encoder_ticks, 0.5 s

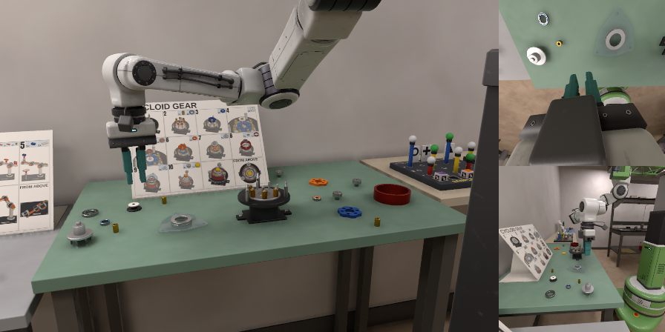R joints 7 61 -97 122 62 -100 105, 608 337 146, 0 0 -100, 16 -99 0, 17. Torso joints 535. Base. Camera -206 274 389, 94 -22 -28, -24 -97 -1
2127,2740,949,3438,2752,912,3243,17,535,0,0,2048

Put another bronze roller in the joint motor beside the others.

2128,2740,948,3438,2752,912,3243,17,535,-15,73,2048
